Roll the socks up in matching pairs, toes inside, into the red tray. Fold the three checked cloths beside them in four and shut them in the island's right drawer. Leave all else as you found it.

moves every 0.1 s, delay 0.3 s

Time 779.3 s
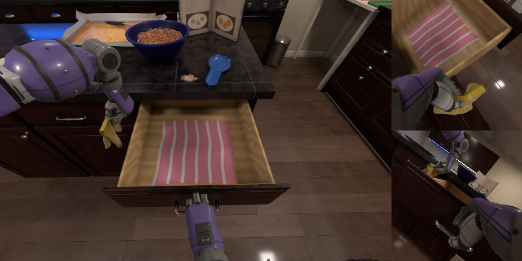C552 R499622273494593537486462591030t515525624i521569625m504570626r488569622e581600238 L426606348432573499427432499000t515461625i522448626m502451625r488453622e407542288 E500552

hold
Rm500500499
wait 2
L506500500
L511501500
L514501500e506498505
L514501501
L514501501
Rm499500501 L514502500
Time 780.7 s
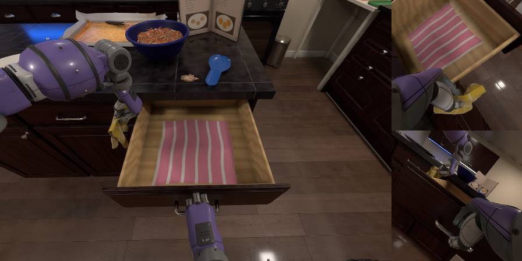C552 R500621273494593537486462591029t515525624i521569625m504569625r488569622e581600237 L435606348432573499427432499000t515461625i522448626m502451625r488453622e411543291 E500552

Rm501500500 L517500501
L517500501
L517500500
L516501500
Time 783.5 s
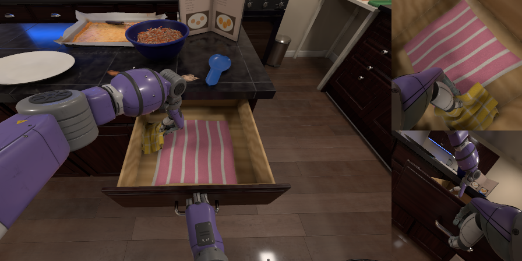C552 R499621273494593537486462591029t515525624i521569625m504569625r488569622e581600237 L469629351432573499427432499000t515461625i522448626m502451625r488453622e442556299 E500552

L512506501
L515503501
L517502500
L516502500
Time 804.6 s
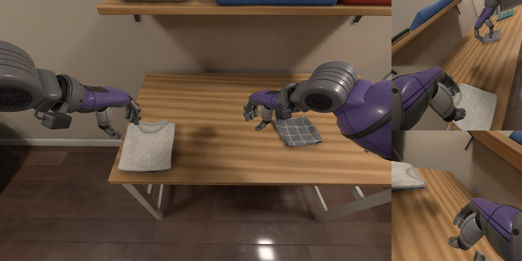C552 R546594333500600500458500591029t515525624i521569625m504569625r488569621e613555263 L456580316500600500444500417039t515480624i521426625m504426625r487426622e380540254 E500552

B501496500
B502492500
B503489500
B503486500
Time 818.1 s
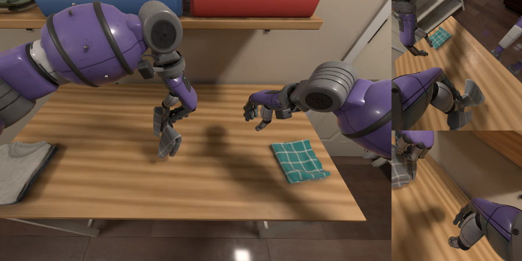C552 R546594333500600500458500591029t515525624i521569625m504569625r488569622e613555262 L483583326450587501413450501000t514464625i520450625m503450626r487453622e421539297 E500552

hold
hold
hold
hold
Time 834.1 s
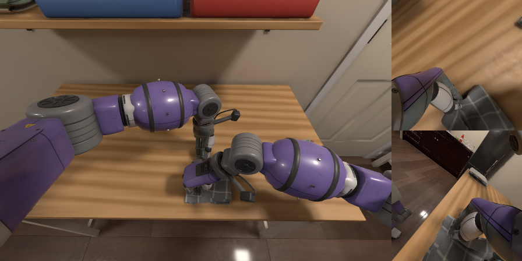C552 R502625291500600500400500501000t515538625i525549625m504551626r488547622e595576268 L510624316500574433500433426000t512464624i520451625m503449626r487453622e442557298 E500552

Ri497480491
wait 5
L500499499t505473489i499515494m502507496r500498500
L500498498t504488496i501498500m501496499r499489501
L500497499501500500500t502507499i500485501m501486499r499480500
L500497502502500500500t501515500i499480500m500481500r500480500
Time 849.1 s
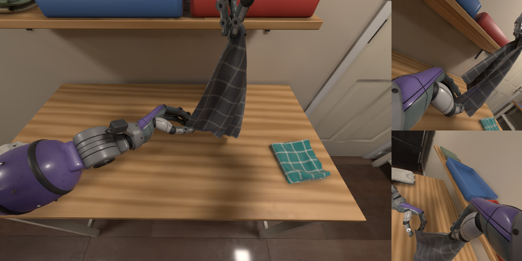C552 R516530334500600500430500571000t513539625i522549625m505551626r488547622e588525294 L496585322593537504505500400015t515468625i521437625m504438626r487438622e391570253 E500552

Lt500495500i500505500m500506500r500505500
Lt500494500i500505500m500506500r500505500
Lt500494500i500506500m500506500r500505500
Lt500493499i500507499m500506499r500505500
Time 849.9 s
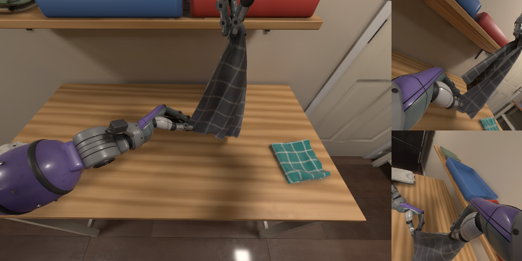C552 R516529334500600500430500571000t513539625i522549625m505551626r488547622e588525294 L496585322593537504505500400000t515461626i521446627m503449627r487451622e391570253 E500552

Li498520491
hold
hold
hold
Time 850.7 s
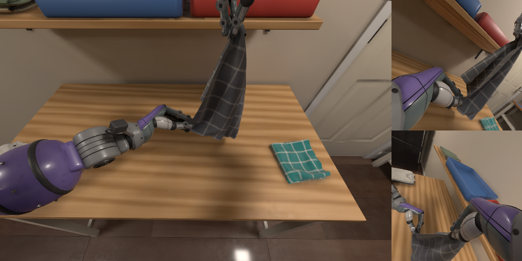C552 R516529334500600500430500571000t513539625i522549625m505551626r488547622e588525294 L496585322593537504505500400000t516457625i523445627m503455624r487453622e391570253 E500552

hold
hold
hold
hold
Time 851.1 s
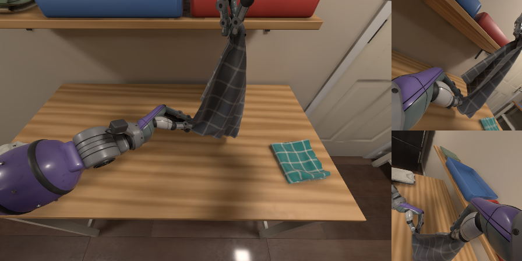C552 R516529334500600500430500571000t513539625i522549625m505551626r488547622e588525294 L496585322593537504505500400000t515457625i523446627m503455624r487453622e391570253 E500552

hold
R502501502500502500500 L497495504500501506500
R505502503500504500500 L494490507501502511500
R506503504500506500500 L493487509501503514500
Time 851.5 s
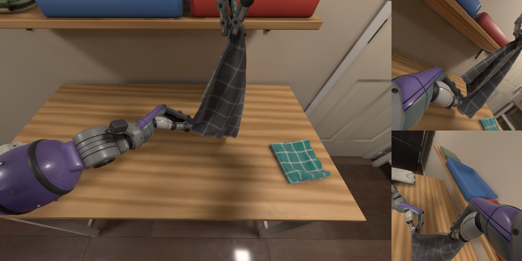C552 R516529334500600500430500571000t513539625i522549625m505551626r488547622e588525294 L496585322593537504505500400000t515457625i523446627m503455624r487453622e391570253 E500552

R506503504500506500500 L493488508501503515500
R505503504500505500500 L493488508501503515500
R505503503500505500500 L492488508501503515500
R505503503500505500500 L493488508501503514500
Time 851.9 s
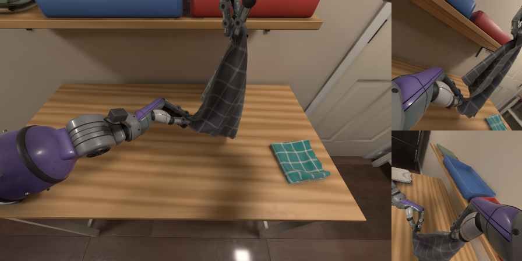C552 R518530335500600500434500575000t513539625i522549625m505551626r488547622e589526293 L494581325586551502502502400000t515457625i523446627m503455624r487453622e389561260 E500552

R505503504500506500500 L493487508501503514500
R506504504500506500500 L493486507501503514500
R506505503500506500500 L493485507501502513500e503481514
R507506502501506500500 L494485508501502512500
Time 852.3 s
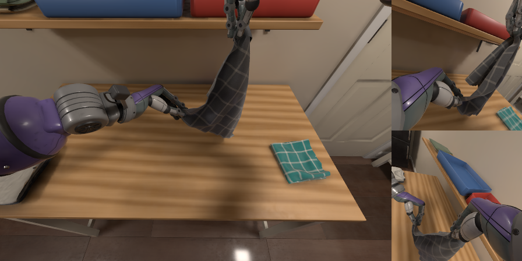C552 R520532337500600500440500580000t513539625i522549625m505551626r488547622e590526292 L490577328574568500497503400000t515457625i523446627m503455624r487453622e389553266 E500552

R507506502501506500500 L494484508501503512500
R506506503500505500500 L493484508501503512500
R506506503500505500500 L493484508501502512500
R507506503500506500500 L493485508501502512500
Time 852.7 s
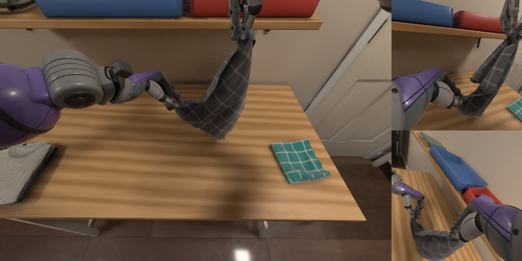C552 R523534338500600500447500585000t513539625i522549625m505551626r488547622e592528291 L487572331560580499493504400000t515457625i523446627m503455624r487453622e391546271 E500552

R507506503500506500500 L493485508501503512500
R507506503500506500500 L493485508501503513500
R507506503500506500500 L494484508501502512500
R507507503500506500500 L494484508501502512500
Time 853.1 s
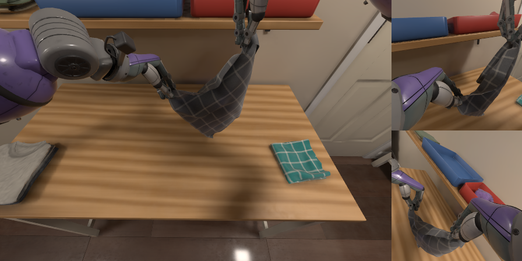C552 R526536339500600500454500589000t512539625i522549625m505551626r488547622e594529290 L483565334545589498489503401000t515457625i523446627m503455624r487453622e394540277 E500552

R507508503500507500500 L495483507502502512500
R506509503500507500500 L496482507501502511500
R506509503500507500500 L496481507501502511500
R506509503500507500500 L496481508501502511500
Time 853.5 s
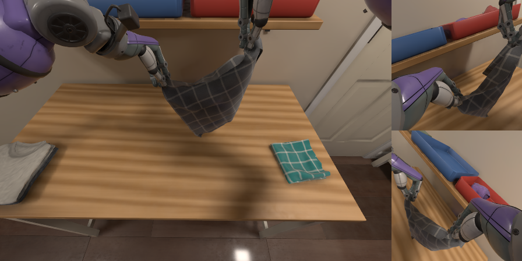C552 R528539341500600500462500593000t512539625i522549625m505551627r488547622e595530289 L480559338528596498485502401000t515457625i523446627m503455624r487453622e398534282 E500552

R507509503500507500500 L495481508501502512500
R507509503500507499500 L495482507501502512500
R506508503500507499500 L496483507501502511500e510481507
R504505502 L497490504501502507500
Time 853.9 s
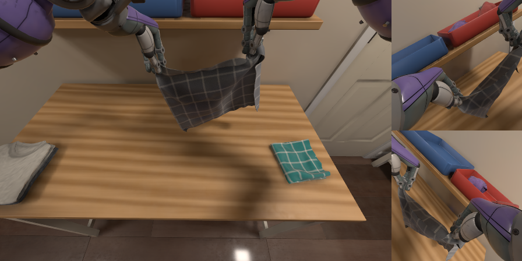C552 R531543342500600500472500596000t512539625i522549625m505551627r488547622e597532288 L477551341513599499482501402000t515456625i523446627m503454624r487453622e403528286 E500552

hold
L499500500
hold
hold
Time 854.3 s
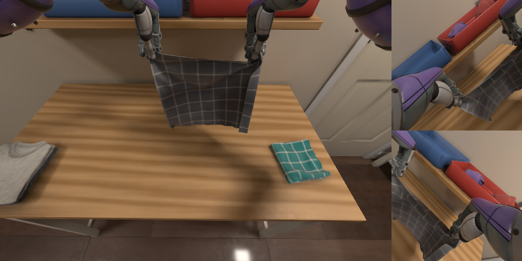C552 R533546343500600500479500598000t512539625i522548625m505551627r488547622e597533288 L475546343500600500478500402000t515456625i523446627m503454625r487453622e405523288 E500552

hold
hold
hold
hold
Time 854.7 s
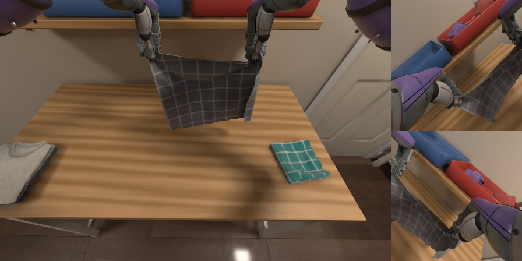C552 R533546343500600500479500598000t512539625i522548625m505551627r488547622e597533288 L475546343500600500478500402000t515456625i523446627m503454625r487453622e405523288 E500552

hold
hold
hold
hold
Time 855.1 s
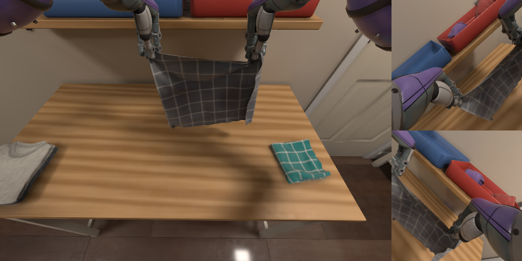C552 R533546343500600500479500598000t512539625i522548625m505551627r488547622e597533288 L475546343500600500478500402000t515456625i523446627m503454625r487453622e405523288 E500552

hold
hold
hold
hold
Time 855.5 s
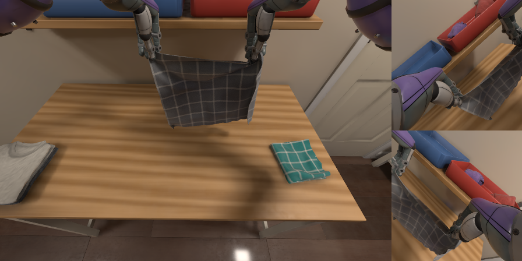C552 R533546343500600500479500598000t512539625i522548625m505551627r488547622e597533288 L475546343500600500478500402000t515456625i523446627m503454625r487453622e405523288 E500552

hold
hold
hold
hold
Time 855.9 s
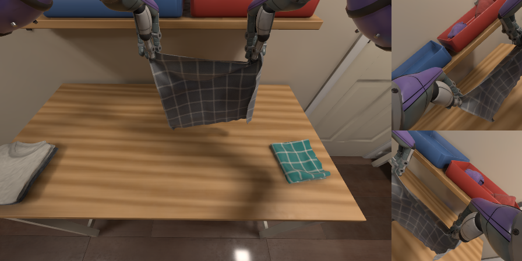C552 R533546343500600500479500598000t512539625i522548625m505551627r488547622e597533288 L475546343500600500478500402000t515456625i523446627m503454625r487453622e405523288 E500552

hold
hold
hold
hold
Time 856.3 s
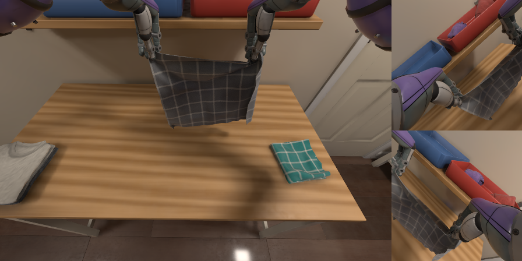C552 R533546343500600500479500598000t512539625i522548625m505551627r488547622e597533288 L475546343500600500478500402000t515456625i523446627m503454625r487453622e405523288 E500552

hold
hold
hold
hold
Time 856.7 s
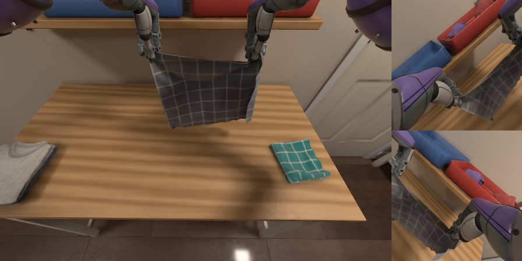C552 R533546343500600500479500598000t512539625i522548625m505551627r488547622e597533288 L475546343500600500478500402000t515456625i523446627m503454625r487453622e405523288 E500552

hold
Rt506527488i497486493m500492495r499502500
Rt504510495i499501499m499503498r499508500
Rt503490500i499517501m499516499r499518501
Rt503481500i499522500m500521500r500519500
Rt502478501i498520500m501516500r501513500
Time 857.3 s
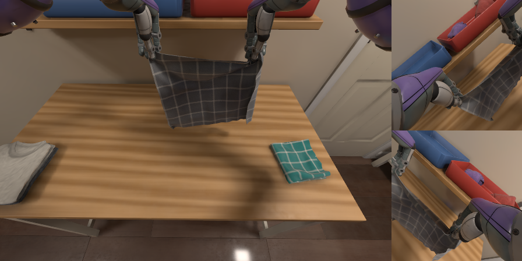C552 R533546343500600500479500598000t512540624i523550625m504553626r487550622e597533288 L475546343500600500478500402000t515456625i523446627m503454625r487453622e405523288 E500552

Rt500489500i499510499m501506499r501509499
Rt500497500i500502500
Rt500501500
R500499500
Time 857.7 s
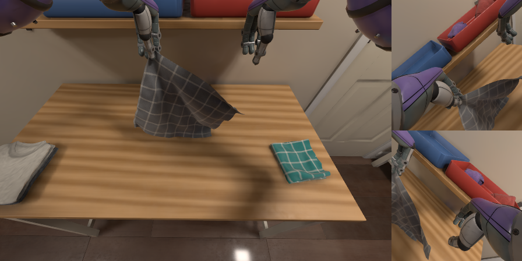C552 R533546343500600500479500598037t515521624i520573625m504573625r488569622e597533288 L475546343500600500478500402000t515456625i523446627m503454625r487453622e405523288 E500552

R501498500
R503496500
R504495500500499500500
R505494499500498500500
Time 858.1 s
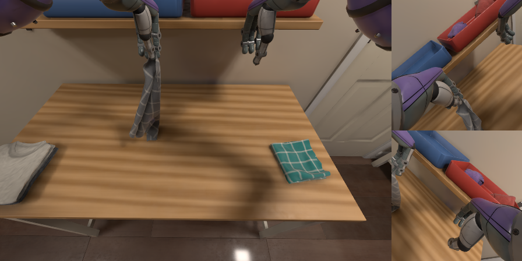C552 R533545343500600500479500598036t515522624i521572625m504572625r488572621e597532288 L475546343500600500478500402000t515456625i523446627m503454625r487453622e405523288 E500552

R507493499500496501500
R506493499500496501500
hold
R501499500
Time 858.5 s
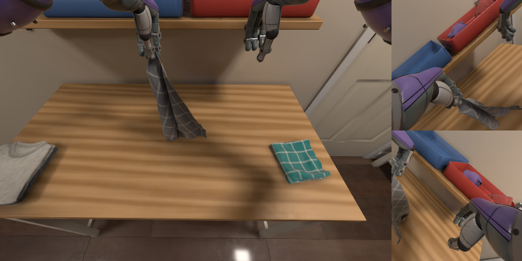C552 R535543343500600500476500597035t515522624i521572625m504572625r488572621e599532286 L475546343500600500478500402000t515456625i523446627m503454625r487453622e405523288 E500552

hold
hold
hold
hold
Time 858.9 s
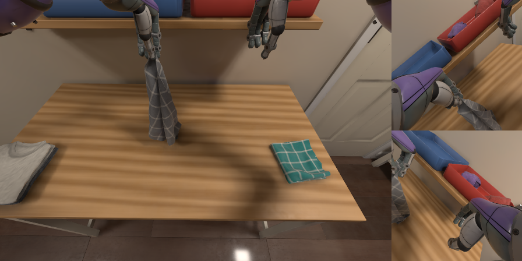C552 R536542343500600500474500597035t515522624i521572625m504572625r488572621e599531286 L475546343500600500478500402000t515456625i523446627m503454625r487453622e405523288 E500552

R508500497503495501500 L507494499500501500500
R517500495505490501500 L515488497
R523500494507487502500e526506474 L520485495500502500500
R522501494507487503500e525506472 L518485495500503500500
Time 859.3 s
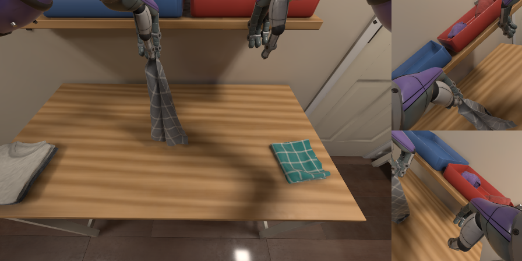C552 R537542342499600501472498596035t515522624i521572625m504572625r488572621e601532285 L476545343500600500478500402000t515456625i523446627m503454625r487453622e406522289 E500552

R519506493507487504500e524509470 L514486496500503500500
R515512493506488504500e522510469 L511489497500503500500
R515515493506489504500 L510490498500503500500
R515514493506489505500 L510490498500503500500
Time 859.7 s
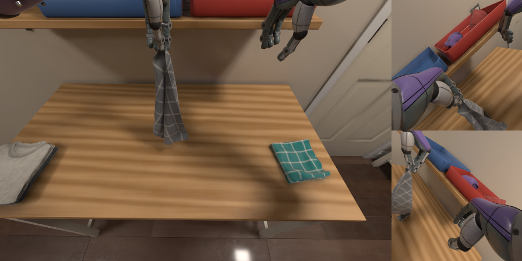C552 R546543340495599511455488589035t515522624i521572625m504572625r488572621e611535273 L483539341500600500475500403000t515455625i523445627m502454625r487453622e411519292 E500552

R515515492506489505500 L510491498500503500500
R515515493507489505500 L510490498500504500500
R510516493506490505500 L509490497500505500500
R505519493505491505500 L508491497500505500500
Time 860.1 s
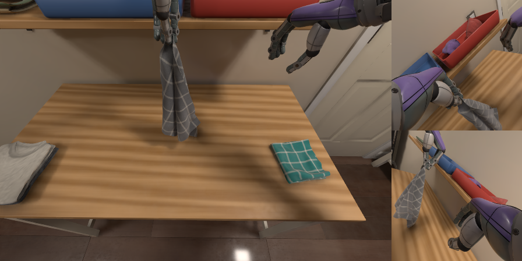C552 R552549337486597518443477579035t515522624i521572625m504572625r488572621e619538260 L487535340500600500470500404000t515455625i523446627m502453625r487453622e414516293 E500552

R503521493505492505500 L508492497500505500500
R503520494505492505500 L508493497500505500500
R503520494505492505500 L508492497500506500500
R503519494504493505500 L507492498500505500500
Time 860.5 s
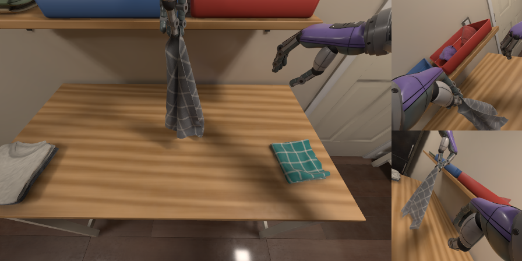C552 R554556335476594524435466568035t515522624i521572625m504572625r488572621e623539249 L491531339500600500464500407000t515455625i523446627m502453625r487453622e417514294 E500552

R502512496503496503500 L504495499500503500500
R501505499
L500500500
hold
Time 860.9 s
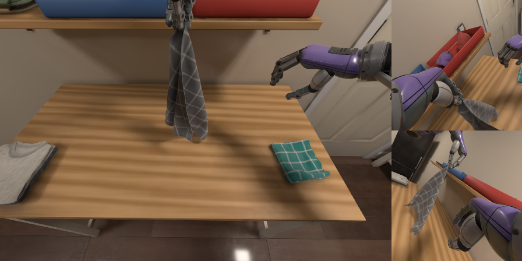C552 R555563333468591528431458559035t515522624i521572625m504572625r488572621e625538243 L494528338500600500457500409000t515455625i523446627m502453625r487453622e419513295 E500552

hold
hold
hold
hold
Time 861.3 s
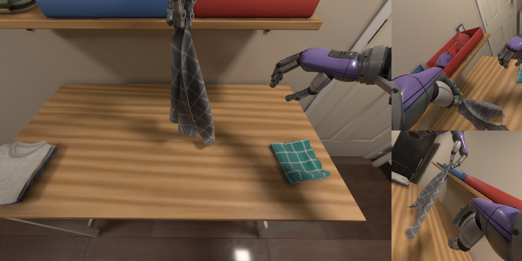C552 R555563333468591528431458559035t515522624i521572625m504572625r488572621e625538243 L494528338500600500457500410000t515455625i523446627m502453625r487453622e419513295 E500552

hold
hold
hold
hold
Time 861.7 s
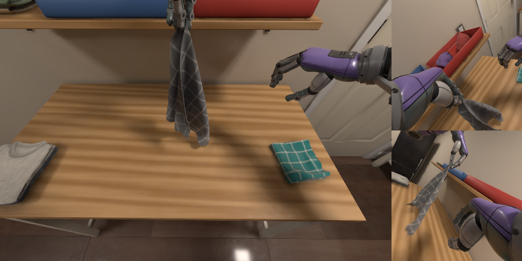C552 R555563333468591528431458559035t515522624i521572625m504572625r488572621e625538243 L494528338500600500457500410000t515455625i523446627m502453625r487453622e419513295 E500552

hold
hold
hold
hold
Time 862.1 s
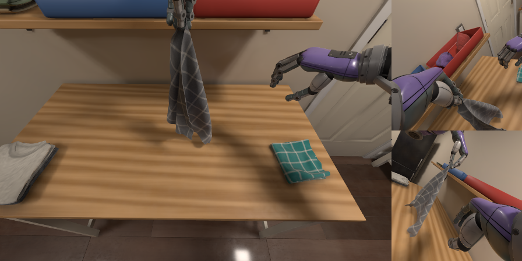C552 R555563333468591528431458559035t515522624i521572625m504572625r488572621e625538243 L494528338500600500457500410000t515455625i523446627m502453625r487453622e419513295 E500552

hold
hold
hold
hold
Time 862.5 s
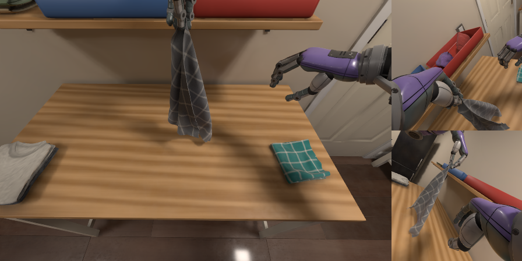C552 R555563333468591528431458559035t515522624i521572625m504572625r488572621e625538243 L494528338500600500457500410000t515455625i523446627m502453625r487453622e419513295 E500552

hold
hold
hold
hold
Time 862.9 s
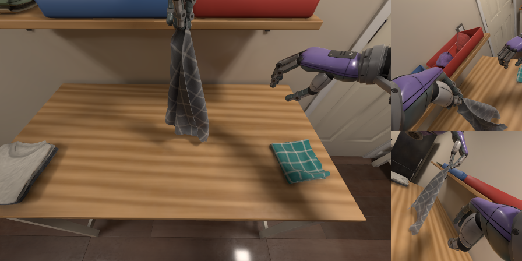C552 R555563333468591528431458559035t515522624i521572625m504572625r488572621e625538243 L494528338500600500457500410000t515455625i523446627m502453625r487453622e419513295 E500552

hold
hold
hold
hold
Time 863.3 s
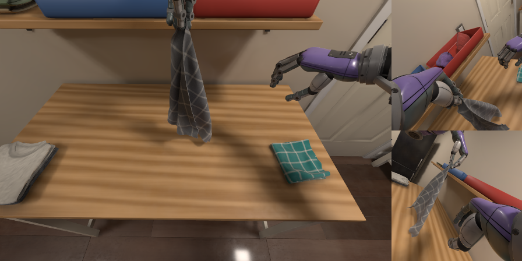C552 R555563333468591528431458559035t515522624i521572625m504572625r488572621e625538243 L494528338500600500457500410000t515455625i523446627m502453625r487453622e419513295 E500552

hold
hold
hold
hold
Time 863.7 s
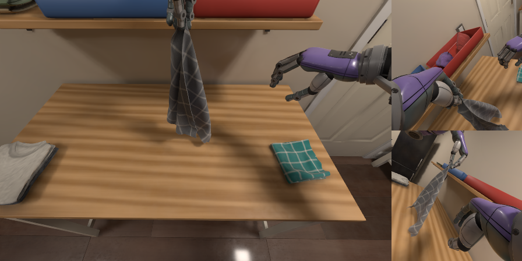C552 R555563333468591528431458559035t515522624i521572625m504572625r488572621e625538243 L494528338500600500457500410000t515455625i523446627m502453625r487453622e419513295 E500552

hold
hold
hold
hold
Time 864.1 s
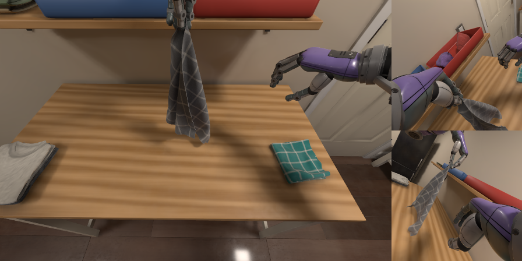C552 R555563333468591528431458559035t515522624i521572625m504572625r488572621e625538243 L494528338500600500457500410000t515455625i523446627m502453625r487453622e419513295 E500552

hold
hold
hold
hold
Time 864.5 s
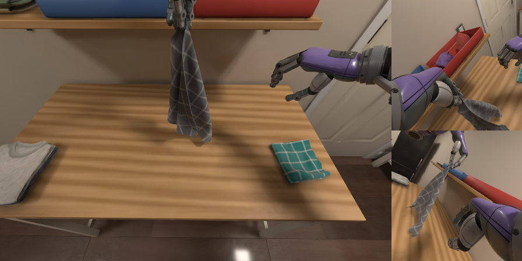C552 R555563333468591528431458559035t515522624i521572625m504572625r488572621e625538243 L494528338500600500457500410000t515455625i523446627m502453625r487453622e419513295 E500552

hold
hold
hold
hold
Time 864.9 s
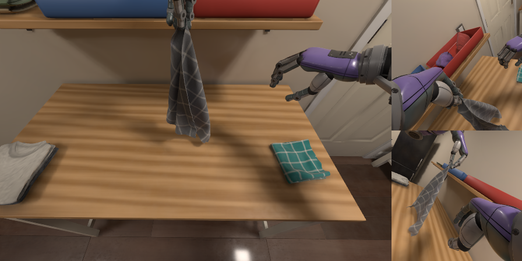C552 R555563333468591528431458559035t515522624i521572625m504572625r488572621e625538243 L494528338500600500457500410000t515455625i523446627m502453625r487453622e419513295 E500552

hold
hold
hold
hold
hold
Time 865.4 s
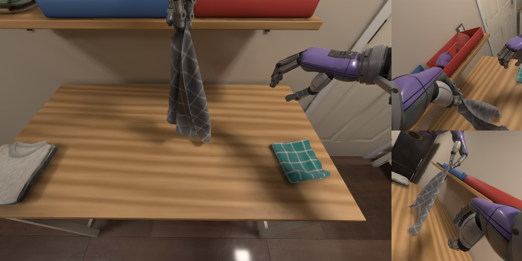C552 R555563333468591528431458559035t515522624i521572625m504572625r488572621e625538243 L494528338500600500457500410000t515455625i523446627m502453625r487453622e419513295 E500552

hold
hold
hold
hold
hold
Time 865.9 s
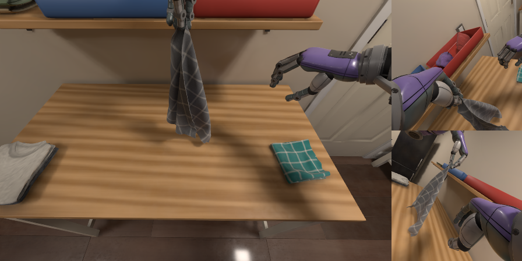C552 R555563333468591528431458559035t515522624i521572625m504572625r488572621e625538243 L494528338500600500457500410000t515455625i523446627m502453625r487453622e419513295 E500552

hold
hold
hold
hold
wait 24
